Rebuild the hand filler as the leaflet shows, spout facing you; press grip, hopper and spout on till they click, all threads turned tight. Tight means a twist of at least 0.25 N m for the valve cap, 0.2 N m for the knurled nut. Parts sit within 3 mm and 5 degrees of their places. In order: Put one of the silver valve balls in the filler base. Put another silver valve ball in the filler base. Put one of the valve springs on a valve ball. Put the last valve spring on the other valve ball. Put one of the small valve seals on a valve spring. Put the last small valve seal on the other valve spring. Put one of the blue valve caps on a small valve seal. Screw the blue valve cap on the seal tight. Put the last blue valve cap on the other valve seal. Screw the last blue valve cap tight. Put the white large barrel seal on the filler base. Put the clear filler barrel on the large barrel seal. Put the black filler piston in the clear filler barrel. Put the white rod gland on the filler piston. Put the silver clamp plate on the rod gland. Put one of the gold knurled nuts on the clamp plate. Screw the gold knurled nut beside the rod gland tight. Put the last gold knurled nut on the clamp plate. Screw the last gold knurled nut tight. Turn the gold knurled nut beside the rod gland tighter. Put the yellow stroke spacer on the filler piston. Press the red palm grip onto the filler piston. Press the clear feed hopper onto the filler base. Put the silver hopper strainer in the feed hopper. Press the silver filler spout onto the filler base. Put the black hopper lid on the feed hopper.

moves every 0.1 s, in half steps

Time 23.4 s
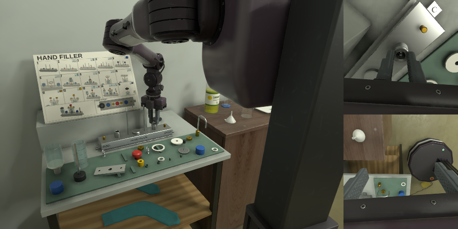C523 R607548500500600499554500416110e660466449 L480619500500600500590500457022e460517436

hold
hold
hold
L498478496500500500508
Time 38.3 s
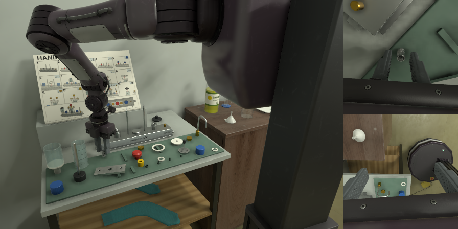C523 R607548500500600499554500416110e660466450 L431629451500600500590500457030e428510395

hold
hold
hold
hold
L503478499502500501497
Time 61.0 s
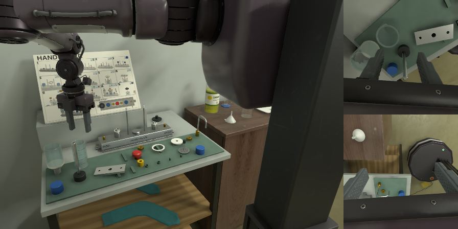C523 R607548500500600499554500416110e660466450 L419593429500600500597500474054e427502359

L461484403500492500500
L466520413500492500500
L472558426499492502500
L478582440499494502500e509504482
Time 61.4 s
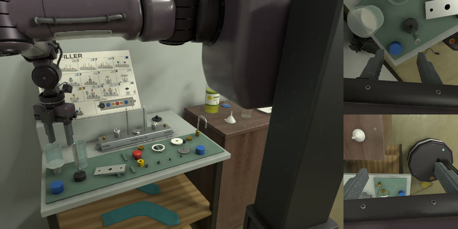C523 R607548500500600499554500416110e660466450 L411597409500600500598500480054e432505343

L481592452500496500500e502502497
L485588461500496500500e494498513
L489578466500496500500e488492526
L494558477e487490527
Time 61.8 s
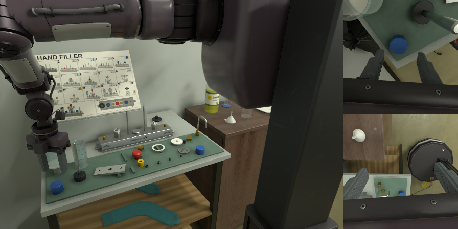C523 R607548500500600499554500416110e660465450 L407617401501600500599499483054e431504345

L499536487e486492524
L502516494
hold
hold
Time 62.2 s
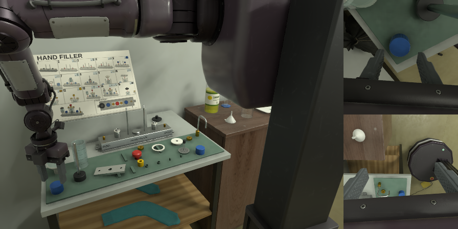C523 R607548500500600499554500416110e660466450 L407623399500600500599500483054e430503348

hold
hold
L502498501
L503498502
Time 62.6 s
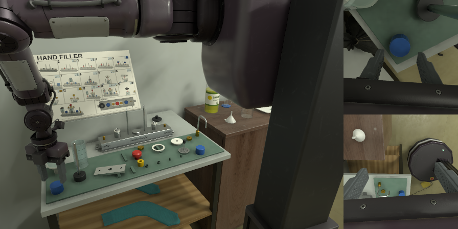C523 R607548500500600499554500416110e660466450 L407622399500600500599500483054e430503348

hold
hold
hold
L501514498
L498532499
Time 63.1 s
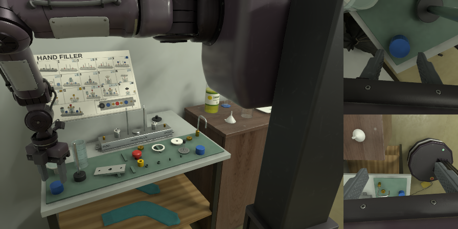C523 R607548500500600499554500416110e660466450 L407624399500600500599500483054e430503349

L497538501
L500530500
L502516497
L502504497
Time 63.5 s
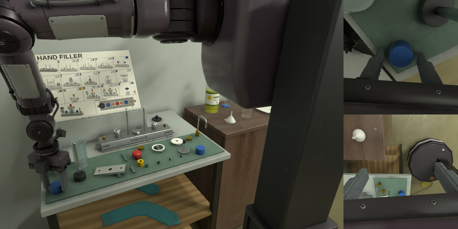C523 R607548500500600499554499416110e660466450 L406631399501600500599499483054e428504355

hold
L503496499500500500479
hold
hold
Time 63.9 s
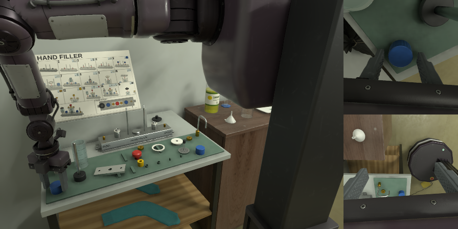C523 R607548500500600499554500416110e660466450 L407630399501600500599499483054e428504355

hold
hold
hold
hold
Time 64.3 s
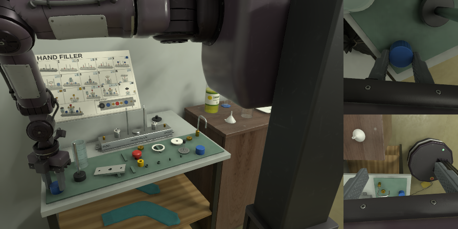C523 R607548500500600499554500416110e660466450 L406630399501600500599499483037e428504355

hold
L501498498502500501495
hold
hold
L503478499
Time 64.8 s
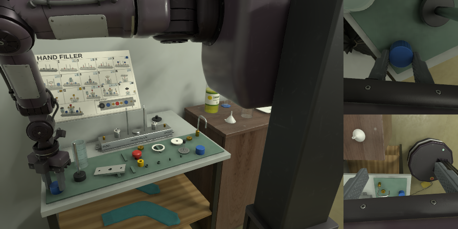C523 R607548500500600499554500416110e660466450 L406630399500600501599500483037e428504355

L503454502
L508428513
L513410523497498501500
L516402530
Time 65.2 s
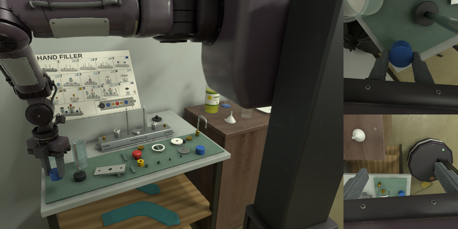C523 R607548500500600499554500416110e660466450 L408616402500600500599500484037e431502346

L517400535
L518402538
L518406541500498500500
L524422554
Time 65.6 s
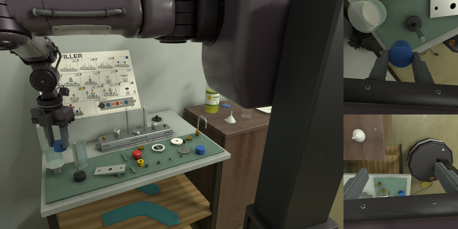C523 R607548500500600499554499416110e660466450 L411595411499600500599501485037e432502344

L533446570499498497500
L540480584498498499500
L542510592500496500500
L542526592
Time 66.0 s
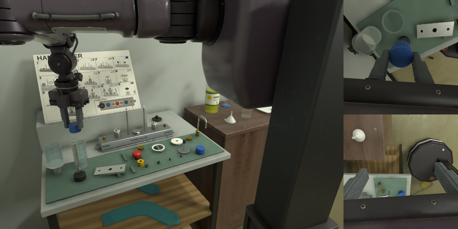C523 R607548500500600499554500416110e660466450 L419590428500600500599500487037e427502359

L540528591502498501500
L541528590502498501500
L541528590502496501500e499502603
L541528590500496500500e509506606
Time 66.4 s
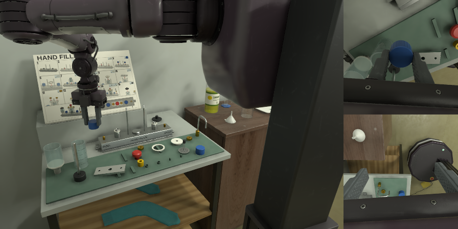C523 R607548500500600499554500416110e660466450 L427597449500600500599500489037e425503380

L540526591
L541528590501498498500
L538528587502496501500
L535530578
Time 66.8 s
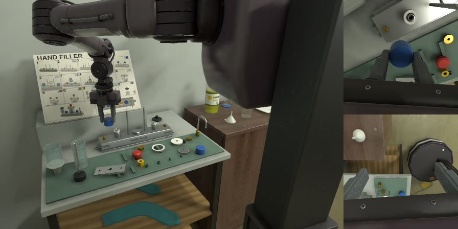C523 R607548500500600499554500416110e660466450 L436603470500600499600500492037e430506401

L530532563502498501500
L518532538
L507528512
L500516500
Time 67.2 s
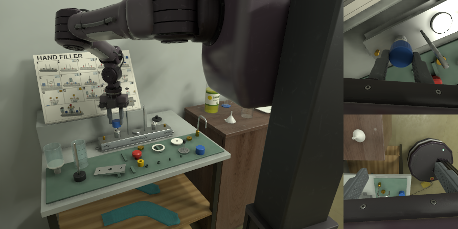C523 R607548500500600499554500416110e660466449 L440610479500600500600500493037e435511412

hold
hold
hold
hold
hold
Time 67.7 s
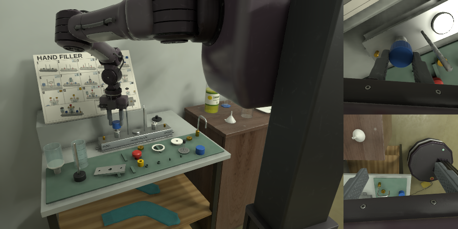C523 R607548500500600499554500416110e660466449 L440611479500600500600500492037e435511412

hold
L501498496
hold
L499498497
hold
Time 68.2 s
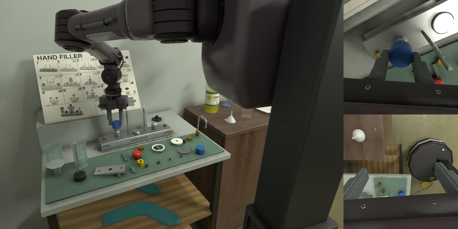C523 R607548500500600499554500416110e660466449 L440611479500600500600500492037e435511411

hold
L501506498
L499512497
L499516497
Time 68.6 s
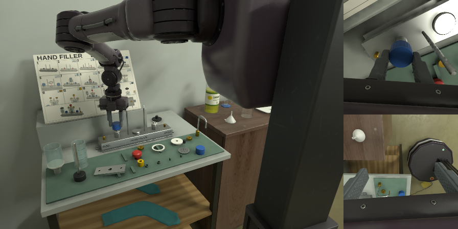C523 R607548500500600499554500416110e660466449 L439613479500600500600500492037e436512412

L499516497
L502518497
L501516498
L501510498
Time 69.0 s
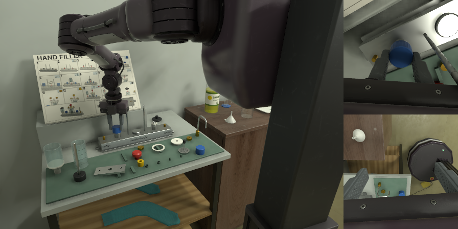C523 R607548500500600499554500416110e660466449 L440617479500600500600500492037e437514413

hold
hold
hold
L498500499500546500500e506488513
L498500499500592500500
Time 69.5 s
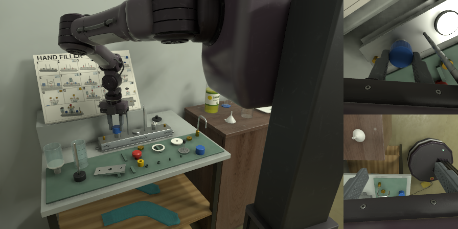C523 R607548500500600499554500416110e660466450 L439617479500600500598500479037e437513413

L497500501500606500500
L497500501500608500500
L499500502500608500500e510482518
L499500502500608500500
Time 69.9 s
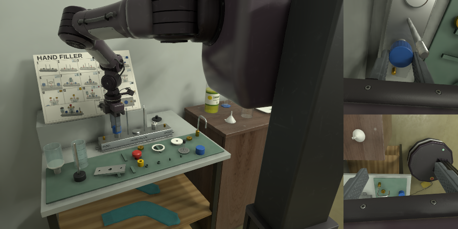C523 R607548500500600499554500416110e660466450 L439617479500600500551500414037e438509416

L499500502500608500500
L502500501500606500500
L502500501500606500500
L502500501500600500510e508498510
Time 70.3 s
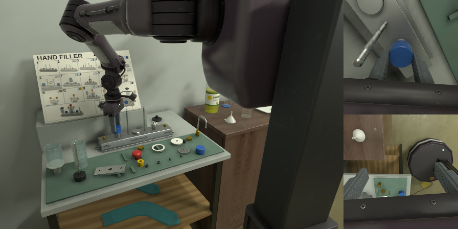C523 R607548500500600499554500416110e660466450 L439617480500600500472500404037e439505418

L503500499500564500508
L501500498500516500500
L501500496500458500500
L499500494500412500500
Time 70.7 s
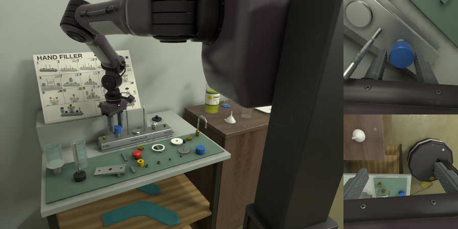C523 R607548500500600499554500416110e660466450 L439617480500600500459500409045e439506418

L497498493500394500500
L499498494500392500500
L502498494500392500500
L503500495500392500500
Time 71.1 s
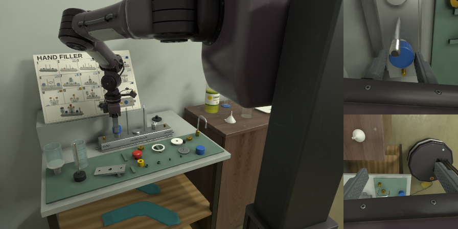C523 R607548500500600499554500416110e660466449 L439617480500600500538500408045e437511415

L503500495500392500500
L502498494500392500500e501516498
L502498497500392500500
L504498498500400500488
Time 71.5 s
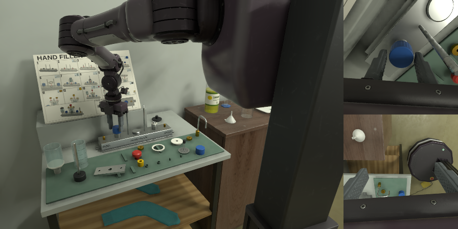C523 R607548500500600499554500416110e660466449 L439617479500600500594500466045e437515413

L502498497500438500500
L502498497500486500500
L501498498500544500500
L498498499500588500500
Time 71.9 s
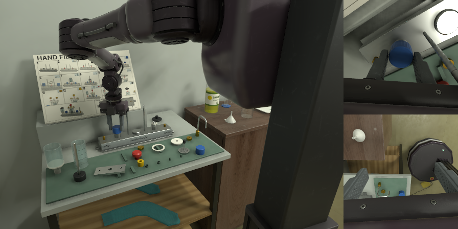C523 R607548500500600499554500416110e660466449 L439617479500600500598500478038e437516412

L497498501500604500500e506480516
L499498502500608500500
L499498502500608500494
L499498502500608500500
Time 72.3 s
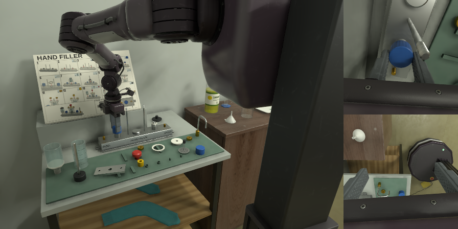C523 R607548500500600499554500416110e660466450 L439617479500600500551500414037e437512414

L501498503500608500500e510480518
L502498501500608500500
L502498501500608500500
L502498501500600500510
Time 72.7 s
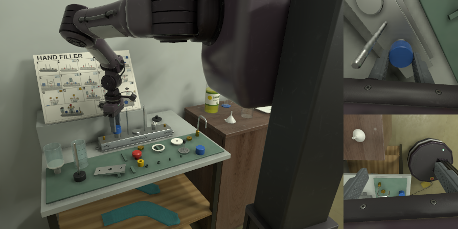C523 R607548500500600499554500416110e660466450 L439617480500600500471500404037e438508417

L503498499500562500508
L501498498500514500500
L502498497500458500500e504506505
L499500494500412500500
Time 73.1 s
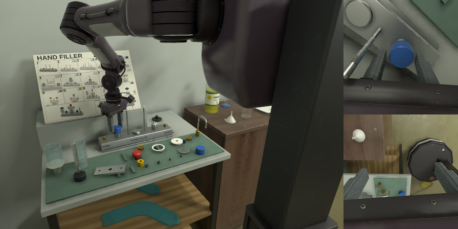C523 R607548500500600499554500416110e660466449 L439617481500600500459500409047e439507417

L500500493500394500500
L498498492500392500500
L499498494500392500500
L502498494500392500500e501518498
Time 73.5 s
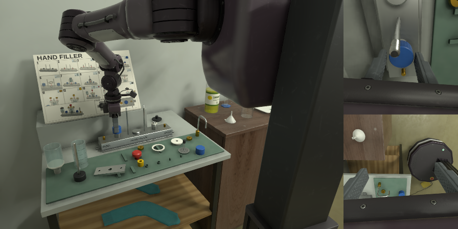C523 R607548500500600499554500416110e660466449 L439617480500600500538500408045e437512414

L503500495500392500500
L503498495500394500500
L503498495500392500500
L502498497500400500488
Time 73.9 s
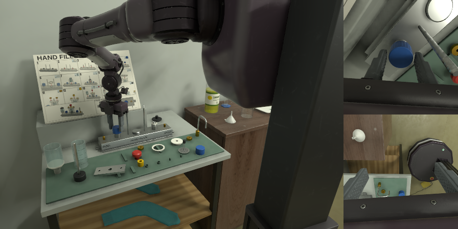C523 R607548500500600499554500416110e660466449 L439617479500600500594500466045e437516412

L502500497500438500500e505508503
L501500498500478500500
hold
hold
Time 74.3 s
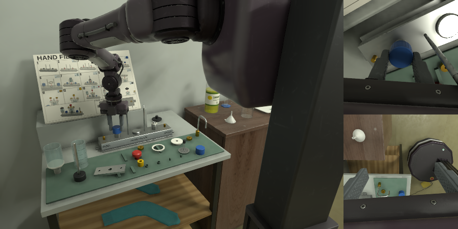C523 R607548500500600499554500416110e660466450 L440617479500600500600500493037e437517412

hold
L501498498500502500494
hold
hold
L498498499500546500500
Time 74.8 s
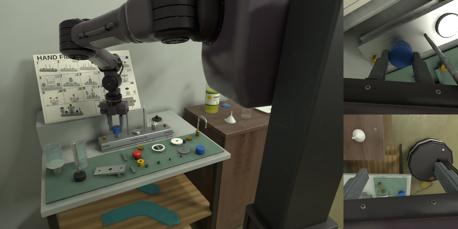C523 R607548500500600499554500416110e660466450 L440617479500600499599500488037e437517412

L497498501500592500500
L497498501500608500500
L499498502501608498500e505480515
L499498502501608498500
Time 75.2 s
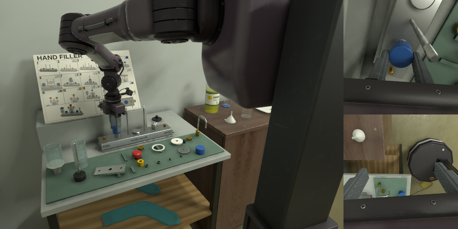C523 R607548500500600499554500416110e660466450 L439618479500600500559500420037e437513414

L499498502500608500500
L501498503500606500500
L502498501500606500500e510480521
L502498501500608500500
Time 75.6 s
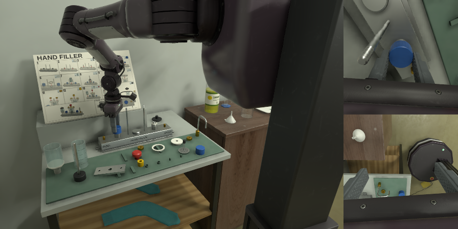C523 R607548500500600499554500416110e660466450 L439618480500600500482500402037e438509416

L502498501500600500510
L503498499500562500508
L501498498500516500500
L501498496500458500500
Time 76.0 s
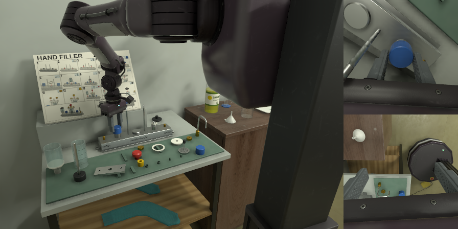C523 R607548500500600499554500416110e660466449 L439618481500600500452500413046e439506418

L501498496500412500500
L500500493500394500500e499520494
L500500493500392500500
L500498493500392500500
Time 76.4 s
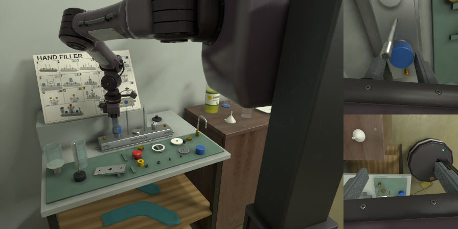C523 R607548500500600499554500416110e660466449 L439618480500600500529500404045e437510415

L502498494500392500500
L501498496500392500500
L502500494500394500500e503516499
L503500495500394500500
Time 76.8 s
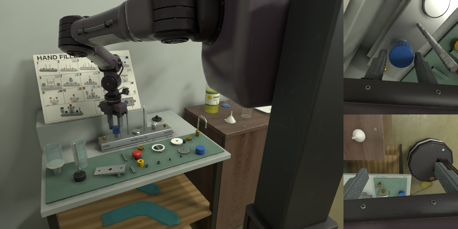C523 R607548500500600499554500416110e660466450 L439618479500600500590500456045e437515413

L504498498500400500488
L504498498500438500500
L502498497500486500500
L501498498500542500500
